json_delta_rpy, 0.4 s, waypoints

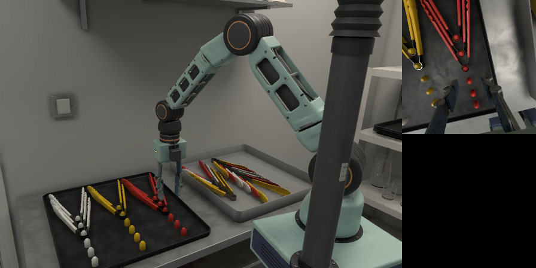R 463 261 101, 0 1 -100, 16 -99 -1, 50. Base. Camera -447 525 614, 88 -36 -31, -37 -93 3

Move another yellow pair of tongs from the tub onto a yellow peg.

{"arm": {"position": {"x": 16.1, "y": -152.3, "z": 0.0}, "rotation": {"roll": -0.5, "pitch": -0.3, "yaw": 0.7}}, "base": {"forward": -0.1, "left": 0.0, "turn_left": 0.0}}
